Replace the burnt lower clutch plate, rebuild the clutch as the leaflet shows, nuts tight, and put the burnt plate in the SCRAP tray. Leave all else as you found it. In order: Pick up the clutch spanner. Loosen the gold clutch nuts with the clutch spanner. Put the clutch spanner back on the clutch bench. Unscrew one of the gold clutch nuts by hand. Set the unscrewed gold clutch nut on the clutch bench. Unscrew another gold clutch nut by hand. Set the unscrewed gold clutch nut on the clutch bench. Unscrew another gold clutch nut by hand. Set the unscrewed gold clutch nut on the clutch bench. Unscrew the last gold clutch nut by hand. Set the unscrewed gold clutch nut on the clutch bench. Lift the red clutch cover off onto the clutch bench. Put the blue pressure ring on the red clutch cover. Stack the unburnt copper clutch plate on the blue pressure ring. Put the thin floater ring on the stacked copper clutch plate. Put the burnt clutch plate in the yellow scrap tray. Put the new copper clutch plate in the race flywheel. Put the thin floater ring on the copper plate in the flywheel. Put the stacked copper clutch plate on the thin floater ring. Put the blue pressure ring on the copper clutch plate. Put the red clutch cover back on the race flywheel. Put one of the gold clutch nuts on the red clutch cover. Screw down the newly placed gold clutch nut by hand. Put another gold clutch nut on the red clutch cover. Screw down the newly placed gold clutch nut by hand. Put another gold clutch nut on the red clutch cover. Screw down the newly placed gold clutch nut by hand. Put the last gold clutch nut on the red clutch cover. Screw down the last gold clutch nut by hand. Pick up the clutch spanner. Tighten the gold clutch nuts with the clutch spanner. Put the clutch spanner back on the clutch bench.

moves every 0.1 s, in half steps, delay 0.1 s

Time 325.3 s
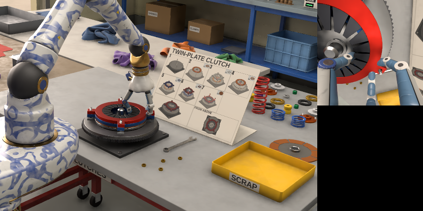C522 R498679681511599501599489509045t500455646i517515644m482516644e446563639

hold
R500494500
R500492500
hold
Ri475478481m526478481
hold
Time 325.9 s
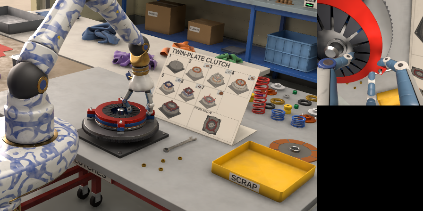C522 R498678681511599501599489509045t500455646i517515644m482516644e446563639

hold
R499488498i476477482
R499482498
R500480500
R500478500500498503500m525477482
R500468500
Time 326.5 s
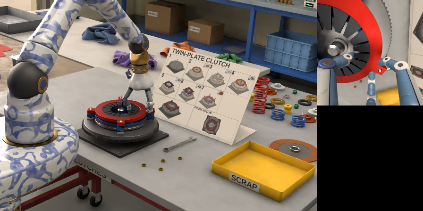C522 R498676681512599501599488509045t500455646i517515644m482516644e445562638

R500456500
R500458500
R499468498
R499482498
